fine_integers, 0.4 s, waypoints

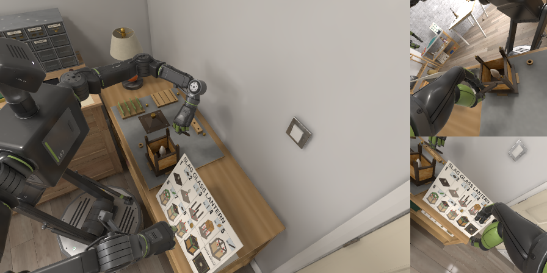R 523 -260 343, 0 1 -100, 65 76 0, 41, tips 15 19 124, 24 75 126, 6 75 125, -10 41 66, -22 39 59. L 460 280 214, 1 1 -100, 37 93 1, 4, tips 16 -36 125, 24 -56 125, 7 -56 125, -9 -41 59, -20 -38 54. Base. Camera 636 -458 1130, -5 62 -78, 98 18 8
52309,-26011,34298,-10816,-29428,-111,4100,1497,1873,12431,2415,7465,12561,616,7480,12511,-979,4066,6551,-2175,3917,5920,46039,28015,21409,5944,30797,115,427,1574,-3649,12465,2402,-5569,12501,703,-5584,12533,-940,-4089,5882,-2035,-3815,5400,0,0,0

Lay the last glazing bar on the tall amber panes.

52285,-26029,34302,-10817,-29429,-128,4135,1449,1885,12435,2420,7540,12559,614,7485,12508,-980,4069,6564,-2105,3927,5840,38363,21213,24144,10876,29392,87,0,1829,-6250,11307,2149,-4497,12053,554,-4374,11925,-957,-4112,5847,-1915,-3771,5391,2,-1,-3
